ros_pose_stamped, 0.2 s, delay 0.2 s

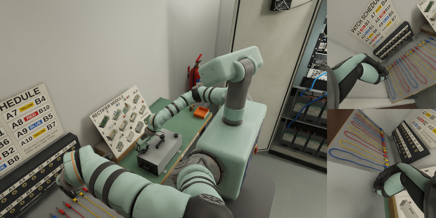R 456 -44 118, 0 -2 -100, 56 83 -1, 18, tips 13 24 104, 20 54 105, 4 56 106. L 301 443 462, 0 0 -100, -99 -17 0, 0, tips 13 -36 104, 20 -42 105, 5 -41 105. Base. Camera -121 598 995, 46 -69 -57, -85 -53 -4
right_pose: {position: {x: 0.4556, y: -0.0441, z: 0.1182}, orientation: {x: 0.294, y: 0.956, z: -0.008, w: 0.002}}
right_gripper: {position: 0.0178}
right_thumb: {thumb_x: 0.0131, thumb_y: 0.0242, thumb_z: 0.1038}
right_index: {index_x: 0.0202, index_y: 0.0536, index_z: 0.1052}
right_middle: {middle_x: 0.0040, middle_y: 0.0556, middle_z: 0.1056}
left_pose: {position: {x: 0.3013, y: 0.4432, z: 0.4620}, orientation: {x: 0.765, y: -0.644, z: 0.001, w: 0.001}}
left_gripper: {position: 0.0000}
left_thumb: {thumb_x: 0.0130, thumb_y: -0.0356, thumb_z: 0.1036}
left_index: {index_x: 0.0203, index_y: -0.0416, index_z: 0.1052}
left_middle: {middle_x: 0.0050, middle_y: -0.0412, middle_z: 0.1048}
base: {forward: 0.0000, left: 0.0000, turn_left: 0.000}

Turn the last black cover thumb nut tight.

right_pose: {position: {x: 0.4557, y: -0.0453, z: 0.1189}, orientation: {x: 0.662, y: 0.750, z: -0.005, w: 0.003}}
right_gripper: {position: 0.0031}
right_thumb: {thumb_x: 0.0155, thumb_y: 0.0488, thumb_z: 0.0932}
right_index: {index_x: 0.0178, index_y: 0.0403, index_z: 0.1000}
right_middle: {middle_x: 0.0042, middle_y: 0.0398, middle_z: 0.0985}
left_pose: {position: {x: 0.3000, y: 0.4419, z: 0.4627}, orientation: {x: 0.765, y: -0.644, z: 0.001, w: 0.000}}
left_thumb: {thumb_x: 0.0138, thumb_y: -0.0388, thumb_z: 0.1021}
left_index: {index_x: 0.0196, index_y: -0.0398, index_z: 0.1045}
left_middle: {middle_x: 0.0055, middle_y: -0.0397, middle_z: 0.1049}
base: {forward: 0.0000, left: -0.0001, turn_left: 0.000}
